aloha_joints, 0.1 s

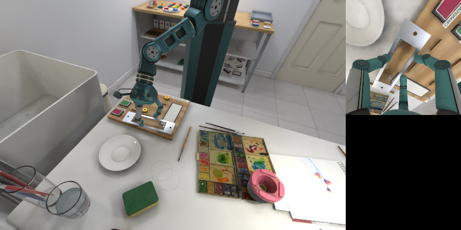R joints 64 24 46 37 -41 120, 326 -397 65, 2 -2 -100, -89 45 -2, 61, tips 0 -41 153, 32 19 152, -33 19 152. Torso joints 831. Base. Camera 780 -392 539, -67 16 -72, 18 98 5
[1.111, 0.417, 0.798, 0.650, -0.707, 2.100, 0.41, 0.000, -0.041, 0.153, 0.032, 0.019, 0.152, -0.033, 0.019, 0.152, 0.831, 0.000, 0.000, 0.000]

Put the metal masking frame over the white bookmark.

[1.136, 0.425, 0.815, 0.724, -0.907, 1.782, 0.31, 0.000, -0.032, 0.151, 0.026, 0.015, 0.151, -0.028, 0.016, 0.150, 0.831, 0.000, 0.000, 0.000]
